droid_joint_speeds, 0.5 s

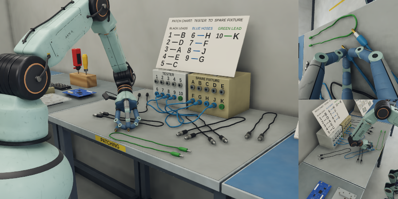R joints -19 48 95 -28 79 -14, 357 20 12, -48 -62 -62, 39 48 -78, 7, tips 0 -12 147, 11 2 143, -12 2 144. Torso joints 272. Base. Camera -370 -846 415, 67 69 -26, 71 -70 -4

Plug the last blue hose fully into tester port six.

[0.00, -0.06, 0.02, 0.01, 0.03, -0.01, 1.00, 0.000, -0.003, -0.001, 0.000, 0.000, 0.000, 0.000, 0.000, 0.000, 0.000, 0.000, 0.000, 0.000]
